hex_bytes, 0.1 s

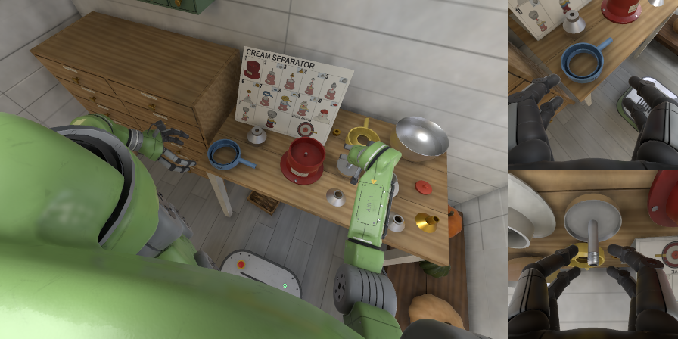R 375 639 409, 25 79 56, -92 0 40, 40, tips 18 -28 147, 18 28 147, -18 28 147, -18 -28 147. L -232 581 387, 64 73 24, 35 1 -94, 96, tips 18 58 147, 18 -55 147, -18 -55 147, -18 55 147. Base. Camera 733, 0 88 48, 100 0 0

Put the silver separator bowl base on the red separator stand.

800800800800800800AF08008008008008008008008008008008008008008008008008008005888007DE8008008308008008308008007D0800800800800
